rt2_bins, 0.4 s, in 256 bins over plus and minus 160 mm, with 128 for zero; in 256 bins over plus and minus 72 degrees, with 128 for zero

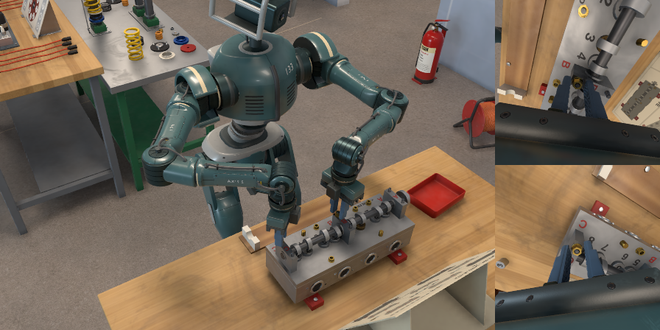R 490 -197 177, 0 0 -100, -65 76 0, 22. L 490 -10 178, 0 -1 -100, 98 17 -1, 22. Base. Camera 1218 -696 1162, -67 37 -64, 50 87 -2

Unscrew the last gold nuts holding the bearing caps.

0 128 128 129 128 128 88 204 128 128 128 128 128 89 204 128 128 128
